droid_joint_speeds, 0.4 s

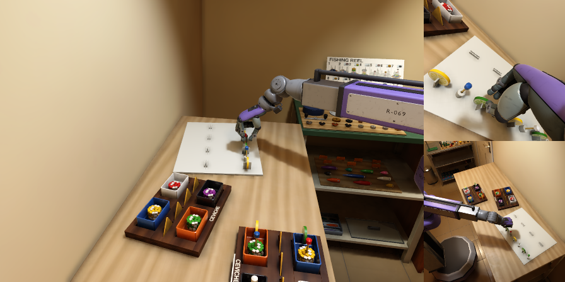R joints 34 85 105 27 -58 -49, 642 -302 81, 0 0 -100, 99 11 0, 11, tips 16 34 121, 23 60 122, 6 60 122, -8 31 77, -18 32 69. Torso joints 687. Base. Camera 536 736 599, 20 -86 -46, -97 -23 1

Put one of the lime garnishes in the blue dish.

[0.01, -0.01, 0.002, 0.01, 0.01, -0.02, 0.84, -0.001, -0.005, 0.005, 0.001, 0.006, 0.002, 0.003, 0.007, 0.003, 0.000, 0.001, 0.004, -0.001, 0.001, 0.004, 0.000, 0.000, 0.000, 0.000]
